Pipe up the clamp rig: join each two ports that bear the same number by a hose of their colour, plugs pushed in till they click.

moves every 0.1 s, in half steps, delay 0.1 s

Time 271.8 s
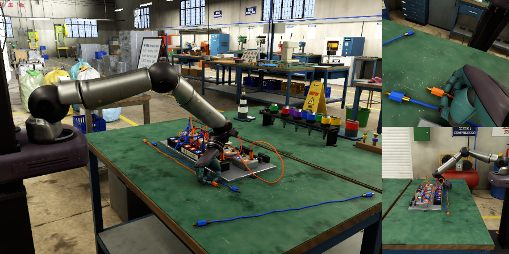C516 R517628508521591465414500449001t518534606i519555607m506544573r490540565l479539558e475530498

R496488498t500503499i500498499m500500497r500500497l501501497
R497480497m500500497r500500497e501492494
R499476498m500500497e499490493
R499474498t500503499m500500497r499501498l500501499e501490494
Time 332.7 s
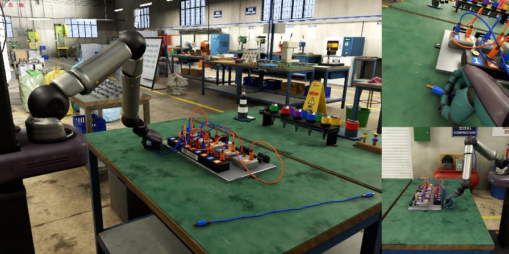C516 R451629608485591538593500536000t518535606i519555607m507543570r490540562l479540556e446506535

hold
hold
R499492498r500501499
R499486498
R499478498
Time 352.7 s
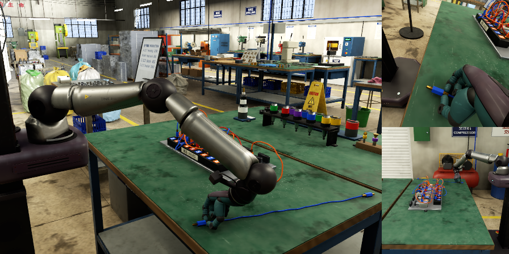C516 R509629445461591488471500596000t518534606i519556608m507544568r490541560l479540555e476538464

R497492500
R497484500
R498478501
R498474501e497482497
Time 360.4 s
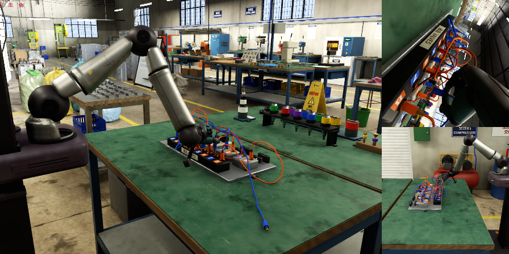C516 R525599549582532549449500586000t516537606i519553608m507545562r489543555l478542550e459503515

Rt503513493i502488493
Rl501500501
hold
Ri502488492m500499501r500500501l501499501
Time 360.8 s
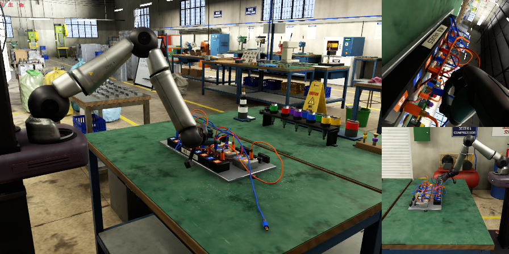C516 R525600549581532549449500586000t516537607i520553608m507546561r490544555l478543550e459503515

hold
hold
hold
R498506501
R498514504
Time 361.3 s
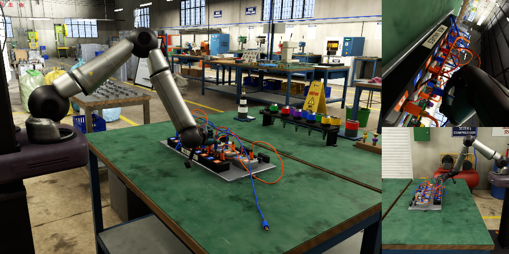C516 R525600549581532549449500586000t516537607i519553608m507545562r490544556l478542551e459504515

R498518504
R500520503
R500516500t503516491i503485490
R499514498t504518489i504483488
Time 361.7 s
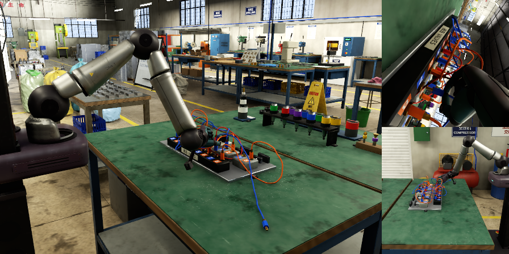C516 R525603550581532549449500586000t516537607i519553608m507545562r490544556l478542551e460506516

R499510496t504521487i504481486
R499508493t505523485i505480484
R498506491498500501500t505525483i505478482
R498506488t506525481i506477480
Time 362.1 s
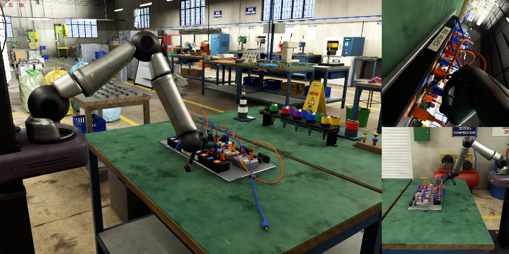C516 R525604550581532549449499586000t516537606i519553608m507545562r490544556l478542551e461507515

R497506487
R496506485497500503500
R496506483
R497506484
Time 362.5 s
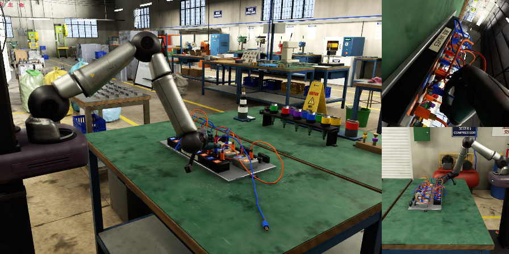C516 R525604549581533549448499586000t516538606i519553608m507545562r490544556l478542551e461507515

hold
hold
hold
hold
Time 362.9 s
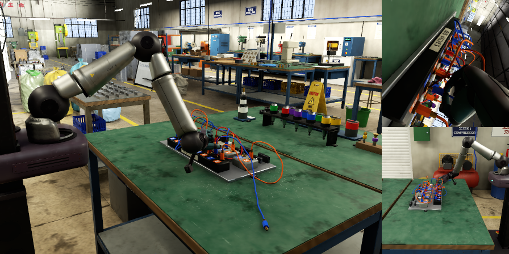C516 R525604548581533549448500586000t516538606i519554608m507545562r490544556l478542551e461507515

R496510488t505527480i506475479
R494516487t505527479
R495520484i506475478
R496520485i507474477
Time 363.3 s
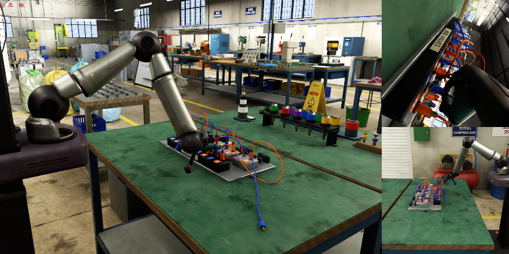C516 R525605547581533549448499586000t517538607i519554609m507545562r490544556l478542551e462507514

R497524487
R497528487
R495530488
R493530488
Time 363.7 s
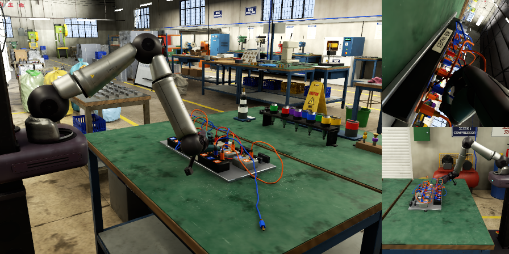C516 R525607547581532549448499586000t517539607i519555609m507545562r490544556l478542551e463509514

R495526488
R498526488
R500528490
hold
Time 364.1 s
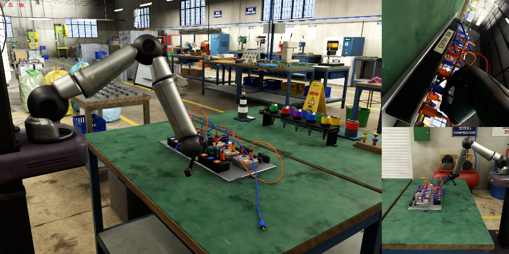C516 R525607547581532549448499585000t516540606i518556609m507545562r490544556l478542551e463509514

R499526493
hold
hold
R495520494t506525480i507473479
R493512495t504518488i505479485m500499503r500499502l500499501
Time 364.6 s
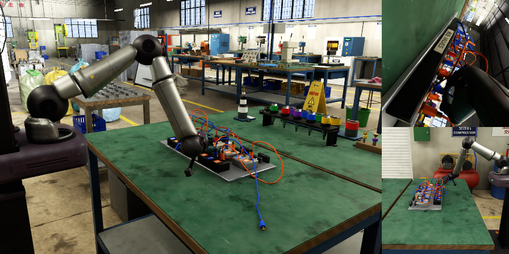C516 R525607547581532549448499586000t516540606i518556609m507545562r490544556l478542551e463509514

R493506498t502504496i501495495m500498507r500498506l501498505
R492500499t501492500i499507499m500499507r500496507l501497506
R492498499t501490501i499509499r500498507l501499505
Rt501489502i499509500m500500502r500499505
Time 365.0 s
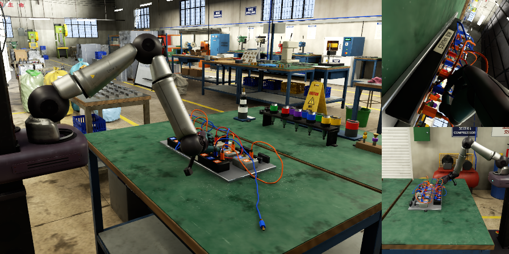C516 R525607547581534548449500586003t517534606i518560607m507543569r490540563l479539556e462508515

Rt500493501i499507500m500500502r500500502l500500502
Rt500495500i499506500m500500502r500500502l500500502
R500498500500500500500i499505501m500500504
hold
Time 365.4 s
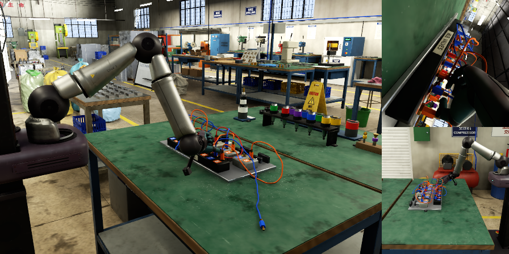C516 R524607546581534548449500586011t518528606i518566607m507543572r490540566l478539559e462508515

Rt499499500l500500501
R497498500t499500500i500502501
R484492493i500501501
R468484483t499501500
R453472471t500502500i500500501
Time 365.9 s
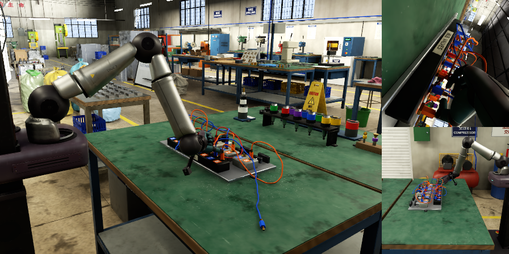C516 R523606546581534548449500586012t517528606i517567608m507543574r490540566l478539560e461506514

R444460463i500498500
R432442455i500497500
R420430449
R416434447
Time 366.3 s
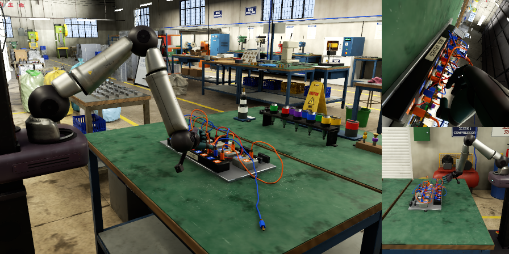C516 R515600541581534548449500586010t517529606i517565608m507543574r490540566l478539560e456498512

R421448451
R444468463
hold
hold
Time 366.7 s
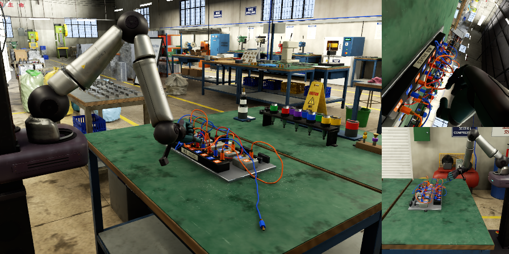C516 R503592534581534548449500586009t517529606i518564608m507543574r490540566l478539560e451491509

R495498497
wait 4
R500500497
hold
hold
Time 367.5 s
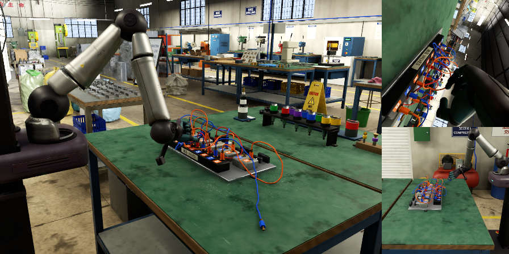C516 R503592533581534548449500586009t517529606i518564608m507543574r490540566l478539560e451490509

B500497500
B500487500
B499473500
B499459500
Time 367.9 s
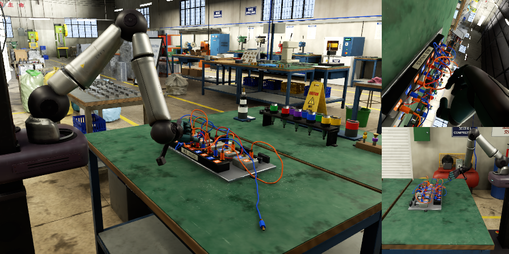C516 R504592531581534548449500586009t517529606i518564608m507543574r490540566l478539560e454490505

B499448500
B499440500
R499500498 B499437500
B499437500
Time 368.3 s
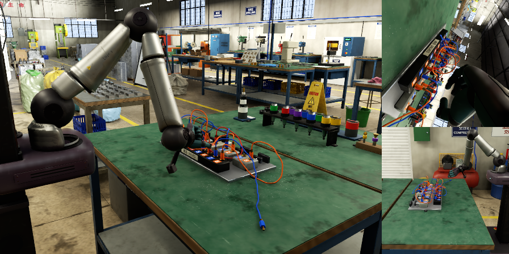C516 R516592512581534548449500586009t517529606i518564608m507543574r490540566l478539560e467491485

B499440500
B498447500
B499457500
B499469500
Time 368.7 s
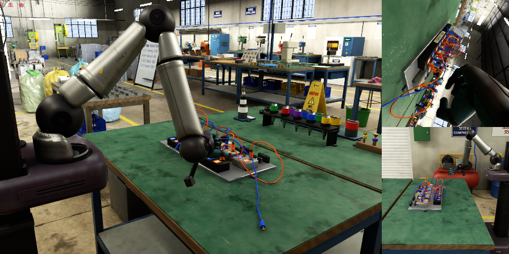C516 R529592491581534549449500586009t517529606i518564608m507543574r490540566l478539560e479491465

B500483500
hold
hold
hold
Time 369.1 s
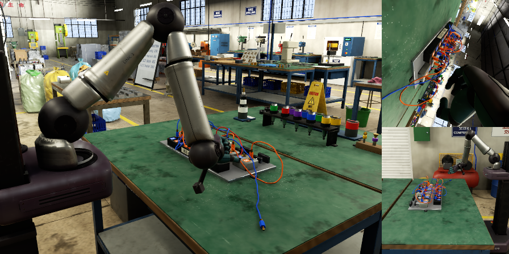C516 R532592486581534549448500586009t517529606i518564608m507543574r490540566l478539560e481491462

hold
hold
hold
hold
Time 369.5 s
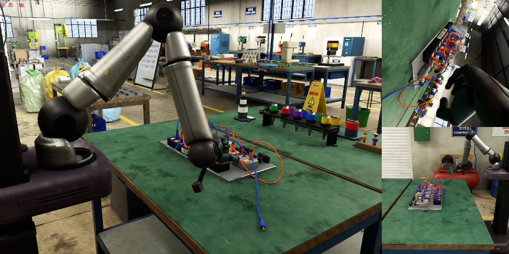C516 R532592486581534548449500586009t517529606i518564608m507543574r490540566l478539560e481491462

hold
R502500493495494507500
R506502485491490515500
R511502478483482524500
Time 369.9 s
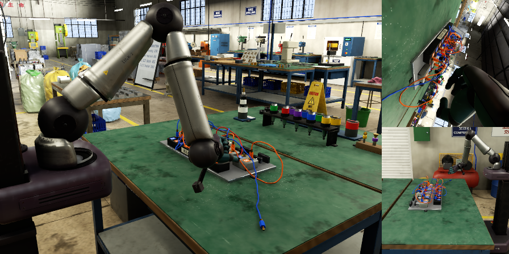C516 R532592486580536549448500585009t517529606i518564608m507543574r490540566l478539560e481491462

R514504473480478529500
R517506470475476533500
R517506468473474533500
R519508466470474533500
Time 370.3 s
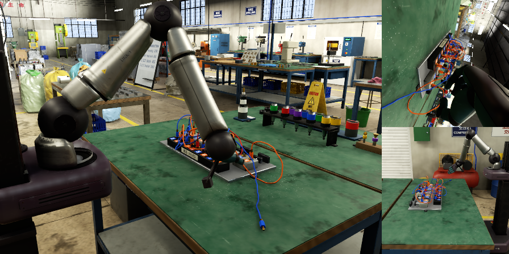C516 R534594482565554553437500578009t517529606i518564608m507543574r490540566l478539560e480490462

R516506466470474533500
R516508466468474531500
R516508466466474531500
R517508468464474529500
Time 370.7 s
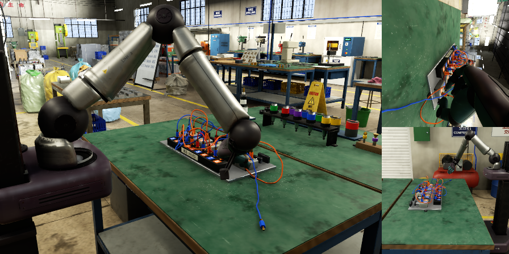C516 R536596477549570551428500569009t517529606i518564608m507543574r490540566l478539560e481492463

R519506466464474529500
R517506468465474526500
R517506468463474525500
R516508469462474523500
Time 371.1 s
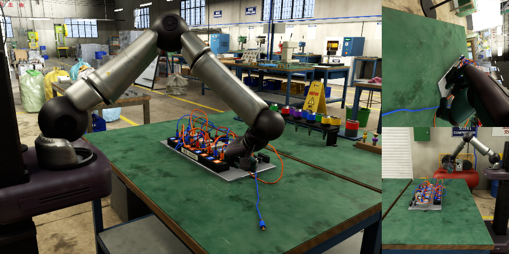C516 R539598471528587541417500556009t517529606i518564608m507543574r490540566l478539560e485498466

R516508469462474523500
R516508469461474522500
R516508469460474520500
R516512469460474517500
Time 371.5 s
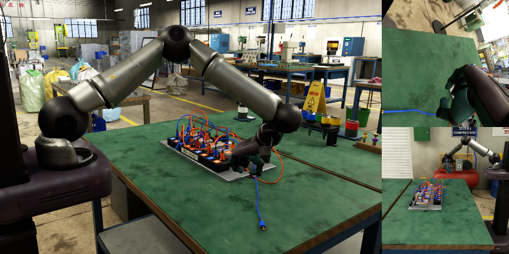C516 R541599466512596525410500544009t517529606i518564608m507543574r490540566l478539560e489506469

R516514469459474516500
R516518469459472516500
R516522469457472514500
R516528469458474511500
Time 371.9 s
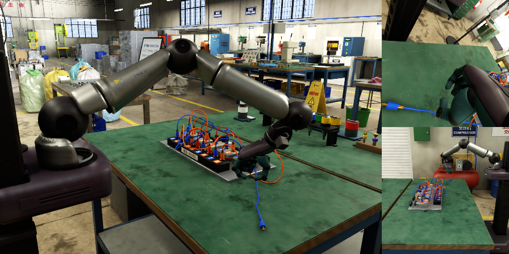C516 R543602460501600504405500531009t517529606i518564608m507543574r490540566l478539560e492515473

R516532469456474510500
R514536470456474510500
R516538469457474507500
R513544469457472507500
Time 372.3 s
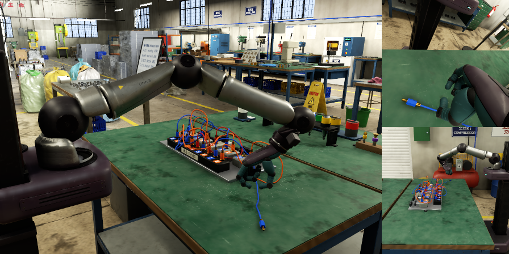C516 R545607455497598481401500517009t517529606i518564608m507543574r490540566l478539560e495526476

R513550469457474504500
R511562476466478502500
R506568482476486502500
R504554489487492500500
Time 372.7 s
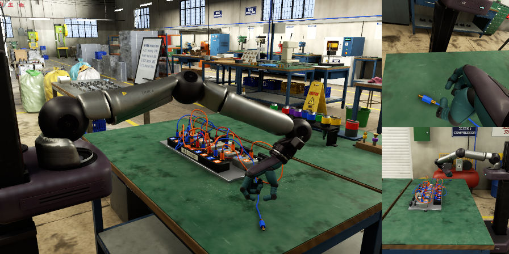C516 R547615450498593463400500506009t517529606i518564608m507543574r490540566l478539560e495535479

R499534493
hold
hold
R499500498
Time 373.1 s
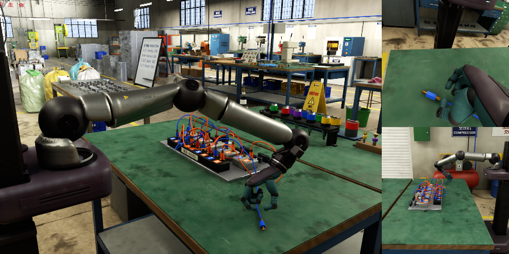C516 R548620449499591459400500503009t517529606i518564608m507543574r490540566l478539560e496541479

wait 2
R500518487500504500500
R502538477500506500500
R504550476500508500500
R503546482
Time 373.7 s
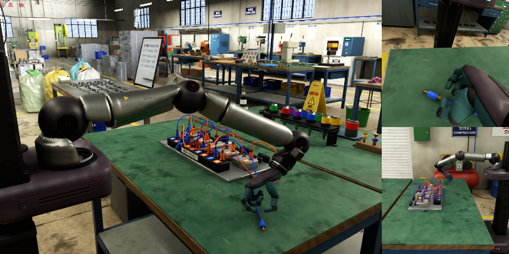C516 R548624447498591459400500505009t517529606i518564608m507543574r490540566l478539560e497544477

R501532492
hold
hold
hold
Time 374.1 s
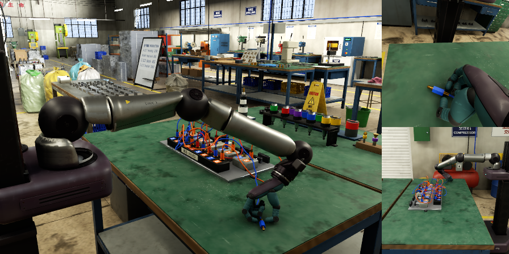C516 R548628446497591459400500507009t518529606i518564608m507543574r490540566l478539560e498547475

Rt500503500i501495500
hold
Rt500503500i501495500
Rt500503500i500495500
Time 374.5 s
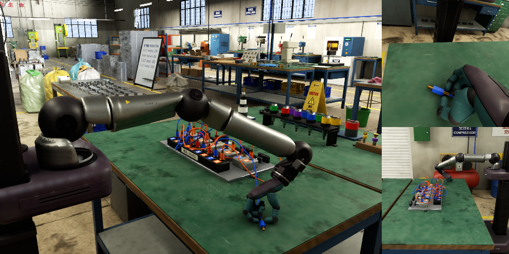C516 R548629446497591459400500507004t518532606i519559608m507543574r490540566l478539560e498547475

Rt500503500i500495500
Ri500495500
Ri501495500
Rt500500499i501499499r500500499
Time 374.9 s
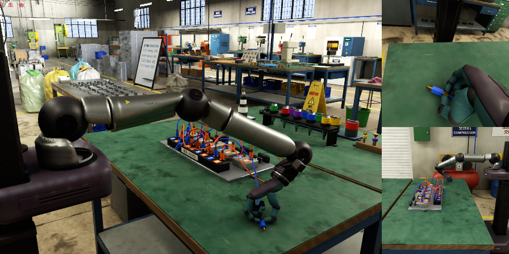C516 R548628446497591459400500507000t518534607i519555608m507543574r490540566l478539560e498547475

R499500498t500503498i501497498m500500497r500500497l501500497
hold
Rt500504498i500496498m500500497r500500497
Rt500503499m500500497r500500497l500500498
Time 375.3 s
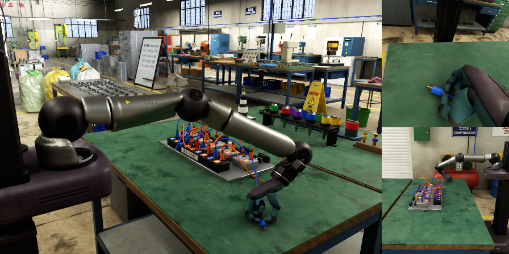C516 R548629446497591459400500507000t518534606i519555608m507543571r490540563l479539557e498547475

Rt500502499i500498499m500500497l500500498
Rr500501498l500501498
Rm500501498
hold
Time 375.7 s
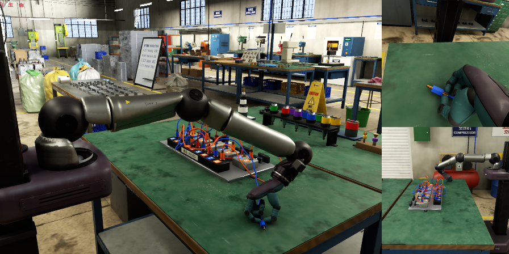C516 R548629446497591459400500507000t518535606i519555608m507544567r490541561l479540555e498547475

hold
R499492498
R499484498
R499478498
R497476500
R497476500
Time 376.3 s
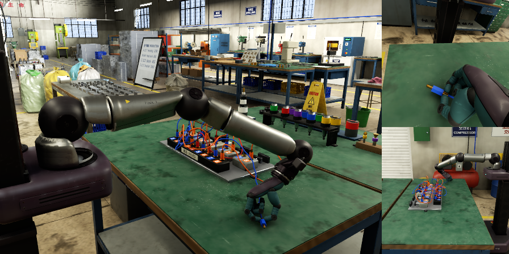C516 R548627446497591459400500507000t518535606i519555608m507544567r490541561l479540555e498545476

R497476500
R499480498
hold
hold
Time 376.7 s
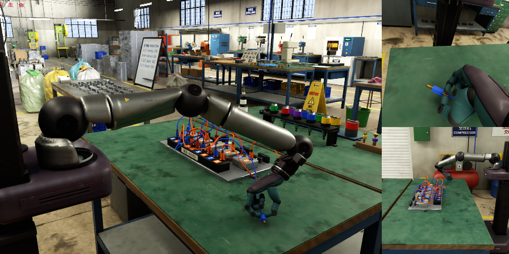C516 R548623446497591459400500507000t518535606i519555608m507544567r490541561l479540555e498543476

hold
hold
R495482512509506498500t500505498i501495498m500500501
R492464525519512498500t501509496i502492496m499500500r500501499
R490442542530520496500t501512494i502489494m500500498r500501498l500501498
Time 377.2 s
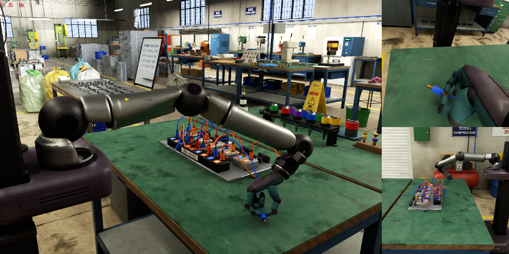C516 R548622447497592461400500508000t518535606i519554608m507544568r490541561l479540555e497541476

R488426551537524495500m500500497r500501497
R486418558541528493500t501512494i501489494m500500497l500501498
R484414560542530491500m500500497r500501498l500501498
R484414562544530490500m500501498r500501498
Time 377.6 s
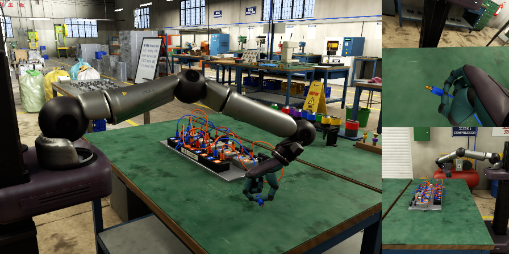C516 R547612455496598479402501521000t517536606i519553608m506544565r490542558l478542552e496528475

R484412562544530487500t502514493i503487492
R484412562543530486500t502513493i503488492
R484412562543530483500i503488493
R484416562543530483500
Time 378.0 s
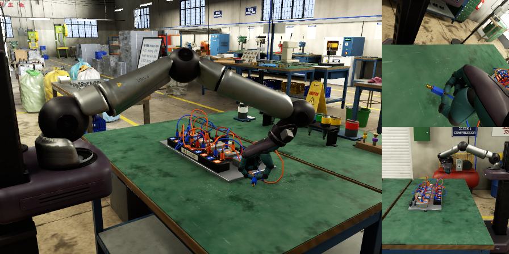C516 R545599466502600502407501536000t517536606i519553608m507545563r490542556l478542551e490512474

R485418564542530481500
R486426565540530480500
R489434569539530478500
R493446573539530476500
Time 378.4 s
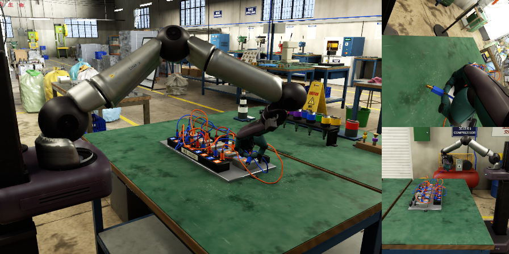C516 R543586477514596523414500551000t517536606i519553608m507545563r490542556l478542551e483499472

R495456576538530474500
R498464579537530472500
R501468580534530472500
R502470581533530471500
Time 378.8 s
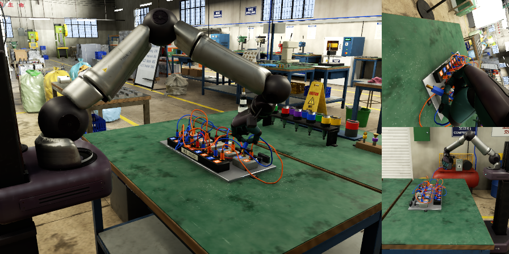C516 R544579490532587537423500564000t517536606i519553608m507545563r490542556l478542551e475490472

R502472581533530468500t502514492i503487491
R500472582532530466500t502513493i503488492
R500472582531530465500t502514492i503487491
R500474585528530464500i503487492r499501499
